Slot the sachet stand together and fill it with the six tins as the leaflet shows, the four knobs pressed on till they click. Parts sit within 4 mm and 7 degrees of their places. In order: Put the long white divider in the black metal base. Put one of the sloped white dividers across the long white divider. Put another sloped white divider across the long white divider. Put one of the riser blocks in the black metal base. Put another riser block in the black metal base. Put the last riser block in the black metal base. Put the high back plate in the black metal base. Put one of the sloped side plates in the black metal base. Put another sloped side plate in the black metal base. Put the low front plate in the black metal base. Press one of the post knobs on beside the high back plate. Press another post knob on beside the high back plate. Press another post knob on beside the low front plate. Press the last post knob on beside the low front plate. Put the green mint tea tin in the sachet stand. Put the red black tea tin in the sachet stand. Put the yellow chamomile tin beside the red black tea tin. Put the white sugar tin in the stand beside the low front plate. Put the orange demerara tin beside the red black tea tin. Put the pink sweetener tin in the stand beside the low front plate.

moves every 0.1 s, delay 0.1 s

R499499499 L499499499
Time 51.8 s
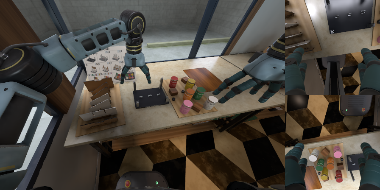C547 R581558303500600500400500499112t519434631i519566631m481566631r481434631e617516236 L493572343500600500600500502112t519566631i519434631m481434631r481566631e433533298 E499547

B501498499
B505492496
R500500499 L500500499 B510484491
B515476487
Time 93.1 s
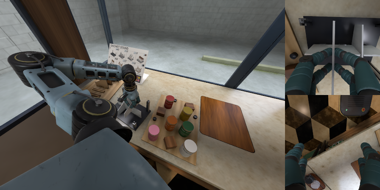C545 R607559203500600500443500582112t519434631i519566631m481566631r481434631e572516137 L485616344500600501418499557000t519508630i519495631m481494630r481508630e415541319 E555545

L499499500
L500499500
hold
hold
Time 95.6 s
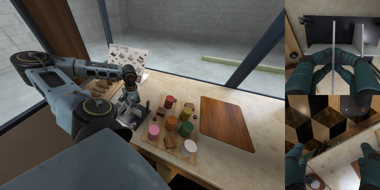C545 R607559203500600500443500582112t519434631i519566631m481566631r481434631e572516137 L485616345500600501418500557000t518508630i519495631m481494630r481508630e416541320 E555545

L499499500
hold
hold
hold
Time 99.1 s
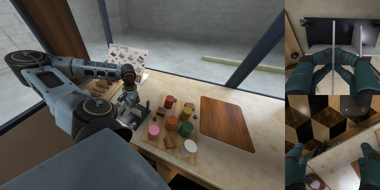C545 R607559203500600500443500582112t519434631i519566631m481566631r481434631e572516137 L484614343500600501418500557000t519508630i519495631m481494630r481508630e415540318 E555545

L502503500
L502504500
L501505500
L500506499
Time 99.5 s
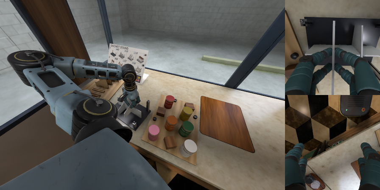C545 R607559203500600500443500582112t519434631i519566631m481566631r481434631e572516137 L485615344500600500418500557000t519508630i519495631m481494630r481508630e416540319 E555545

L500507499
L500499499
L500499500
hold
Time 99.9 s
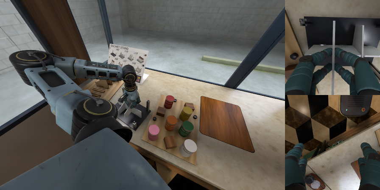C545 R607559203500600500443500582112t519434631i519566631m481566631r481434631e572516137 L485616344500600500418500557000t519508630i519495631m481494630r481508630e416540320 E555545

hold
hold
hold
L499497499
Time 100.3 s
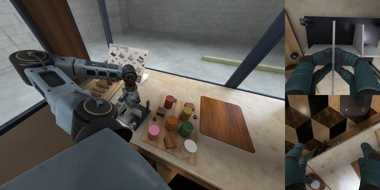C545 R607559203500600500443500582112t519434631i519566631m481566631r481434631e572516137 L485616344500600500418500557000t519508630i519495631m481494630r481508630e416540319 E555545

L499495499
L499495499
hold
hold
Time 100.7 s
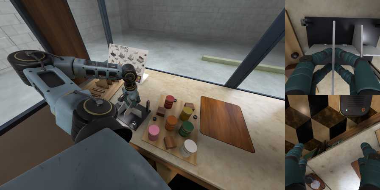C545 R607559203500600500443500582112t519434631i519566631m481566631r481434631e572516137 L485614344500600500418500557000t519508630i519495631m481494630r481508630e416540319 E555545

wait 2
L498500500501500500500
L497501501
L497503501
L498505500
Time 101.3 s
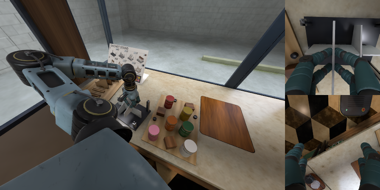C545 R607559203500600500443500582112t519434631i519566631m481566631r481434631e572516137 L485615344500600501418500557000t519508630i519495631m481494630r481508630e415539318 E555545

L499506500
L500507499
L499499499
L499499500
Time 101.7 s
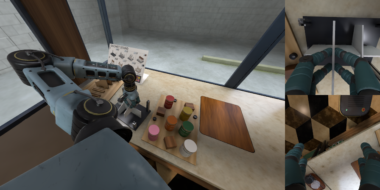C545 R607559203500600500443500582112t519434631i519566631m481566631r481434631e572516137 L485616344500600501418499557000t519508630i519495631m481494630r481508630e415539319 E555545

hold
hold
hold
hold
L500497500501500501500
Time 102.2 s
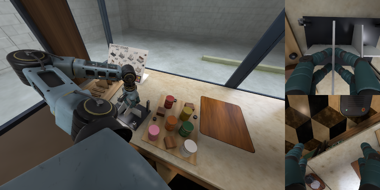C545 R607559203500600500443500582112t519434631i519566631m481566631r481434631e572516137 L484616344500600501418500557000t519508630i519495631m481494630r481508630e415539319 E555545

L500494500
hold
L500496499
hold
